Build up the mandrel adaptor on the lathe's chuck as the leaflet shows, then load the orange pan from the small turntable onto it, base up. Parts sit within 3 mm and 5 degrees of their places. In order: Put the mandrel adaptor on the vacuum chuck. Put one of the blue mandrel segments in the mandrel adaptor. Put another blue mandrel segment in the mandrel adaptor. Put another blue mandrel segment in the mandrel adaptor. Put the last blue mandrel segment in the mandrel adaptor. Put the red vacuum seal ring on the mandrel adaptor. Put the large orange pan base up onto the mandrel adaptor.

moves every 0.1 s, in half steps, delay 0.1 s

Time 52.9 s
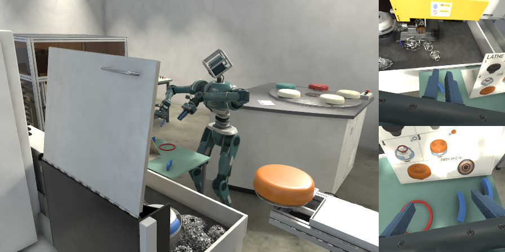C518 R434689833460571441416498554110e465635938 L484642726436564458448504585013e592600727

B514463458
B513464460
B512467462
B512469465
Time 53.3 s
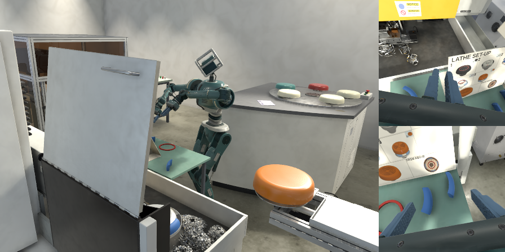C518 R418689860453571447423498564110e462635961 L454642748431564466459504591013e561600735

B511472468
B510474471
B509477474
B508481478
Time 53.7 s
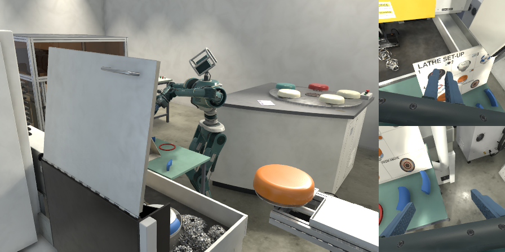C518 R409689882448571452430498571110e462635978 L434642767428564473468504595013e539600744

B506484482
B505488486
B503491490
B502495494
